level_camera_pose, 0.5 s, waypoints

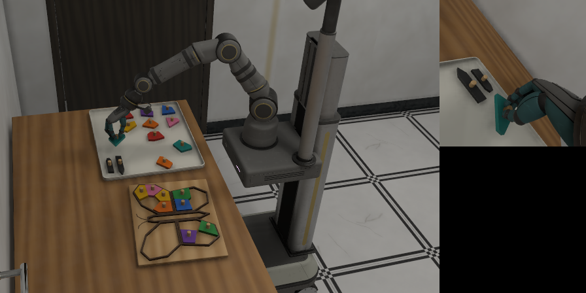R -292 1178 1663, 0 100 0, -91 0 -41, 5, tips 12 29 104, 20 46 105, 5 48 105. Base. Camera 2053, 4 59 81, 100 -6 0
R427794666500600500409500459005t500500500i500500500m500500500 B500500500

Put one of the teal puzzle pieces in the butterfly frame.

R455793640500600500404500473000t500506498i499496499m500498499
